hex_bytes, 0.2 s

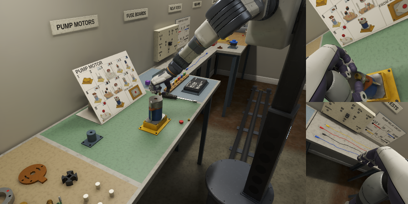R 713 111 1577, 0 100 0, -73 0 69, 96, tips 15 -12 123, 21 106 124, 4 106 125, -13 107 122, -28 104 102. L 34 459 911, 1 100 0, 98 -1 -22, 10, tips 17 -29 107, 18 -65 108, 6 -43 74, -10 -40 66, -22 -39 60. Camera 608, 0 48 88, 100 0 0

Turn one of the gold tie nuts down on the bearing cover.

8008008008008008000008008008008008008008008008008008008008008008007FD80480580580934BE49800800800800800800800800800800800800800800800
